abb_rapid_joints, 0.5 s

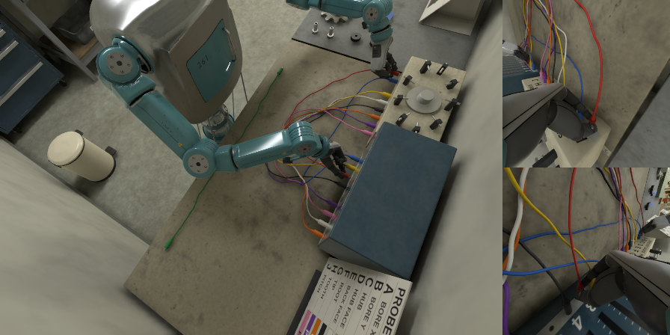R joints 55 15 -49 75 37 -60 -73, 648 -97 51, 72 -27 -64, -1 92 -40, 2, tips 15 35 125, 17 58 126, 6 45 63. L joints 48 35 -28 72 57 -63 -102, 647 342 51, 68 32 -66, -3 91 41, 2, tips 14 -34 124, 16 -58 125, 7 -45 63. Torso joints 334. Base. Camera 637 -437 821, -30 26 -92, 85 51 -13
T_ROB_R: MoveAbsJ [55.4,15.2,-49.0,74.8,36.7,-60.3,-73.4], vmax, fine, tool0;
T_ROB_R: g_MoveTo 2.1;
T_ROB_R: Set_thumb [14.8,34.5,124.6];
T_ROB_R: Set_index [16.5,58.4,125.7];
T_ROB_R: Set_middle [5.9,44.9,62.9];
T_ROB_L: MoveAbsJ [48.3,35.4,-28.4,71.7,57.0,-62.9,-102.2], vmax, fine, tool0;
T_ROB_L: g_MoveTo 2.4;
T_ROB_L: Set_thumb [14.0,-33.9,124.4];
T_ROB_L: Set_index [16.3,-57.9,125.0];
T_ROB_L: Set_middle [6.6,-44.8,63.2];
Set_torso [334.0];
Set_base [0.0,0.0,0.0];

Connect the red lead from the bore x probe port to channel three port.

T_ROB_R: MoveAbsJ [55.7,14.9,-49.0,73.8,36.8,-59.9,-73.8], vmax, fine, tool0;
T_ROB_R: g_MoveTo 0.0;
T_ROB_R: Set_thumb [15.9,48.7,119.6];
T_ROB_R: Set_index [17.5,45.2,120.7];
T_ROB_R: Set_middle [5.8,44.8,62.9];
T_ROB_L: MoveAbsJ [48.9,34.9,-28.6,70.5,56.9,-62.6,-102.8], vmax, fine, tool0;
T_ROB_L: g_MoveTo 0.0;
T_ROB_L: Set_thumb [16.4,-49.2,119.3];
T_ROB_L: Set_index [18.3,-45.5,120.7];
T_ROB_L: Set_middle [6.6,-44.8,62.2];
